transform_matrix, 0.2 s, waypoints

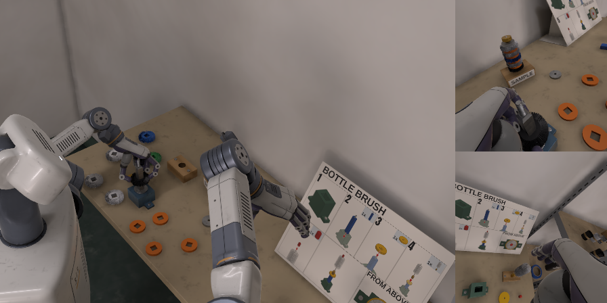R 518 59 1214, 0 0 -100, 100 0 0, 96, tips 15 -12 123, 21 106 124, 4 106 125, -13 107 122, -28 104 102. L 234 573 882, 5 -42 -90, -99 -10 0, 33, tips 15 -14 111, 16 -79 111, 6 -45 62, -10 -42 56, -22 -42 51. Base. Camera 299 -742 2116, 11 75 -65, 99 -12 3
right matrix: 0.001 1.000 0.000 0.518 1.000 -0.001 0.000 0.059 0.000 0.000 -1.000 1.214; gripper: 0.096; thumb: 0.015 -0.012 0.123; index: 0.021 0.106 0.124; middle: 0.004 0.106 0.125; ring: -0.013 0.107 0.122; little: -0.028 0.104 0.102
left matrix: 0.089 -0.995 0.046 0.234 -0.900 -0.100 -0.424 0.573 0.426 -0.004 -0.905 0.882; gripper: 0.033; thumb: 0.015 -0.014 0.111; index: 0.016 -0.079 0.111; middle: 0.006 -0.045 0.062; ring: -0.010 -0.042 0.056; little: -0.022 -0.042 0.051
base: 0.000 0.000 0.000

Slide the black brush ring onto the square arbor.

right matrix: 0.001 1.000 -0.001 0.517 1.000 -0.001 0.001 0.059 0.001 -0.001 -1.000 1.214
left matrix: 0.082 -0.996 0.036 0.234 -0.904 -0.089 -0.418 0.573 0.419 0.002 -0.908 0.854; gripper: 0.018; thumb: 0.015 -0.021 0.110; index: 0.016 -0.072 0.110; middle: 0.006 -0.045 0.063; ring: -0.010 -0.041 0.057
